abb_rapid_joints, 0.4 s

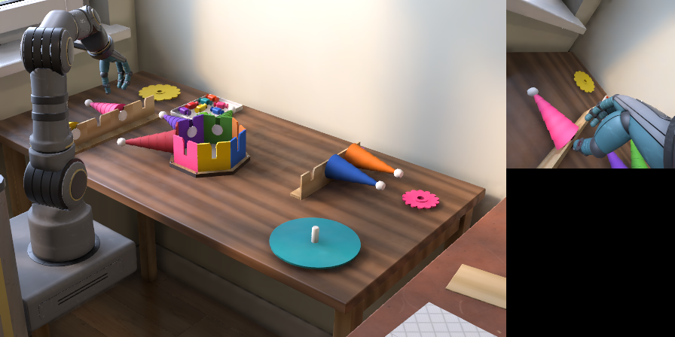R joints -20 2 19 102 -25 49 44, 428 245 117, -4 -1 -100, 99 12 -4, 34, tips 13 16 105, 18 63 106, 3 62 105. Torso joints 307. Base. Camera -740 -1191 844, 68 57 -46, 65 -76 1
MoveAbsJ [-20.3,1.6,19.1,102.0,-24.6,49.2,44.3], vmax, fine, tool0;
g_MoveTo 33.9;
Set_thumb [12.7,16.0,105.0];
Set_index [18.1,62.7,105.7];
Set_middle [3.2,62.3,105.3];
Set_torso [307.0];
Set_base [0.0,0.0,0.0];

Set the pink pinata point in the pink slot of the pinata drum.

MoveAbsJ [-23.6,6.5,20.7,101.6,-36.4,49.4,62.3], vmax, fine, tool0;
g_MoveTo 61.9;
Set_thumb [12.7,2.4,104.0];
Set_index [18.1,76.7,105.7];
Set_middle [3.2,75.5,105.2];
Set_base [-0.1,0.1,0.0];
